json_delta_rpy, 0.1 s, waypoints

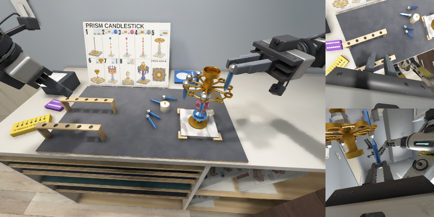R 406 -139 275, -26 96 -7, -96 -26 -1, 18. L 407 296 190, 36 -22 -91, -52 -85 0, 24. Base. Head 3 44. Camera 122 5 411, 72 4 -69, 6 -100 0

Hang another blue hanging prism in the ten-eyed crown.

{"right": {"position": {"x": -4.6, "y": 6.9, "z": -14.6}, "rotation": {"roll": 1.6, "pitch": 0.9, "yaw": -0.4}, "grip": 0.09}, "left": {"position": {"x": 0.7, "y": 0.0, "z": 0.6}, "rotation": {"roll": 0.0, "pitch": 0.1, "yaw": -0.2}}, "head": {"pan": -0.7, "tilt": 0.1}}
